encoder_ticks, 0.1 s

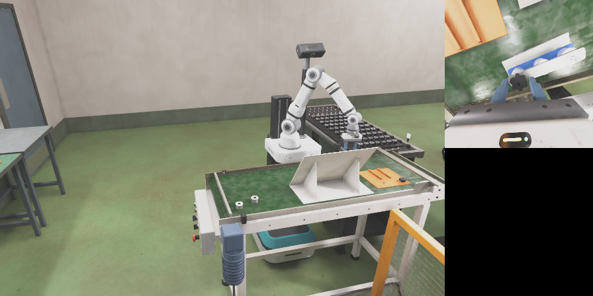R joints -40 16 122 0 42 -127, 382 270 102, 0 0 -100, -22 -98 0, 45. Torso joints 580. Base. Camera 1935 -857 932, -90 17 -41, 20 98 -3
1593,2227,3439,2048,2526,600,45,580,0,0,2048

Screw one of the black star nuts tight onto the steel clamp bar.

1593,2228,3439,2048,2526,674,30,580,0,0,2048
